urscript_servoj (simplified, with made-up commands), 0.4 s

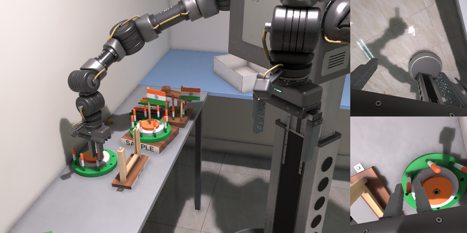R joints 62 35 -86 58 -67 -13 82, 562 -370 86, 0 0 -100, 47 -88 0, 20. L joints -41 137 44 104 -74 31 141, 495 394 506, 0 0 -100, 0 -100 0, 110. Torso joints 890. Base. Camera 1019 827 908, -49 -73 -47, -83 56 -2
right: servoj([1.0867, 0.6059, -1.5022, 1.0179, -1.1744, -0.2192, 1.4323])
right: rq_move(208)
left: servoj([-0.7103, 2.3899, 0.7613, 1.8080, -1.2859, 0.5366, 2.4542])
left: rq_move(0)
set_torso([0.890])
set_base([0.000, 0.000, 0.0000])

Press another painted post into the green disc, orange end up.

right: servoj([1.1395, 0.7697, -1.4764, 1.2946, -1.2756, -0.2351, 1.5451])
left: servoj([-0.7094, 2.3892, 0.7626, 1.8125, -1.2857, 0.5352, 2.4582])
set_base([0.000, 0.000, 0.0004])
